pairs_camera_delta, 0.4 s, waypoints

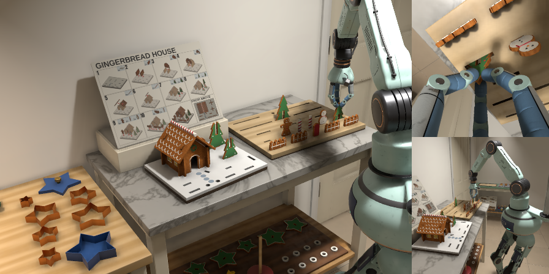R 512 -130 1763, 5 90 44, -86 -18 48, 6, tips 0 -11 147, 9 5 147, -10 7 148. Camera 1628, -5 -90 -44

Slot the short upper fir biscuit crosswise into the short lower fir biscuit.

position x=+0 y=+0 z=+0 grip=-6 thumb thumb_x=+0 thumb_y=+7 thumb_z=-3 index index_x=-7 index_y=-4 index_z=-4 middle middle_x=+10 middle_y=-6 middle_z=-6
